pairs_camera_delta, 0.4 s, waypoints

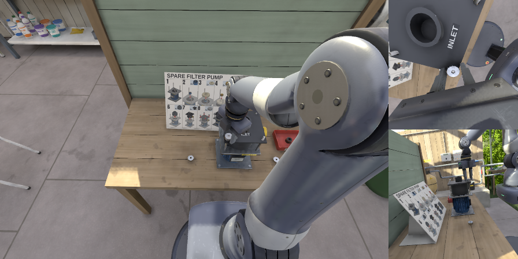R 128 25 655, 0 60 80, 55 67 -50, 36. Base. Camera 799, 0 -59 -81

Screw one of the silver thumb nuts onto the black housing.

position x=+0 y=+0 z=+0 rotation rx=+0.0 ry=-32.9 rz=-43.8 | base forward=+0 left=+0 turn_left=+0.0
